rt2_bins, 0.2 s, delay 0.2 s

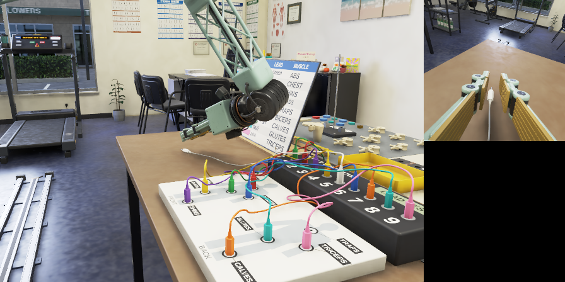R 769 -42 847, -37 83 -42, 91 41 0, 24. Base. Camera 454 -1122 1117, 33 91 -25, 94 -34 0

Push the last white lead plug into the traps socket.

0 127 128 117 128 128 128 225 128 128 128
